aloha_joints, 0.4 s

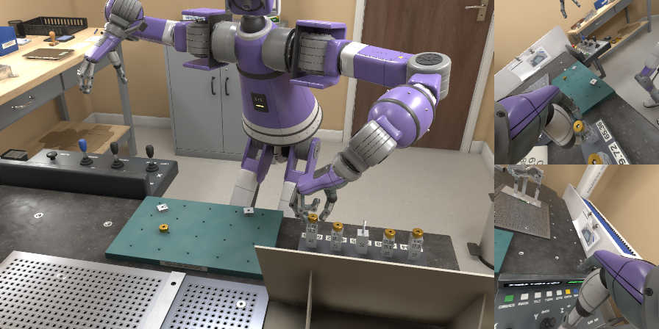R joints 120 97 -66 143 80 -91 61, 350 -332 272, 0 0 -100, 95 -30 0, 96, tips 15 -12 123, 21 106 124, 4 106 125, -13 107 122. L joints 125 80 -112 94 127 -63 -72, 440 350 108, 0 0 -100, -28 96 0, 23, tips 15 -27 124, 23 -65 125, 6 -65 125, -10 -41 66. Torso joints 441. Camera 1225 640 695, -76 -44 -48, -50 87 -1
[2.185, 1.390, -1.947, 1.642, 2.215, -1.103, -1.261, 0.24, 0.015, -0.027, 0.124, 0.023, -0.065, 0.125, 0.006, -0.065, 0.125, -0.010, -0.041, 0.066, 2.102, 1.685, -1.148, 2.492, 1.401, -1.594, 1.071, 1.00, 0.015, -0.012, 0.123, 0.021, 0.106, 0.124, 0.004, 0.106, 0.125, -0.013, 0.107, 0.122, 0.441]

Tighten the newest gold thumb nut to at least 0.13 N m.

[2.169, 1.362, -1.937, 1.602, 2.242, -1.148, -1.341, 0.14, 0.015, -0.032, 0.124, 0.023, -0.059, 0.125, 0.006, -0.059, 0.125, -0.010, -0.040, 0.065, 2.102, 1.684, -1.148, 2.492, 1.401, -1.595, 1.072, 1.00, 0.015, -0.012, 0.123, 0.021, 0.106, 0.124, 0.004, 0.106, 0.125, -0.013, 0.107, 0.122, 0.441]
